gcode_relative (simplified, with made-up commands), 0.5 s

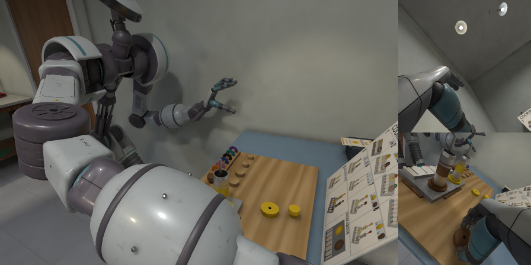R 839 -415 55, -1 0 -100, -21 98 0, 46, tips 22 24 153, 34 91 155, 9 90 154. L 478 313 249, 100 -1 -2, -2 9 -100, 119, tips 21 14 152, 30 -130 154, 6 -130 154. Base. Camera 876 -690 543, -47 79 -40, 87 49 -5

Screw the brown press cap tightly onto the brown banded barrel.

T1 G91 G1 X-25.4 Y13.7 Z103.9 A-0.2 B0.0 C12.4 S30.7
T1 M100 (index) -0.3 -2.0 -0.1
T1 M100 (middle) 0.0 -1.3 -0.5
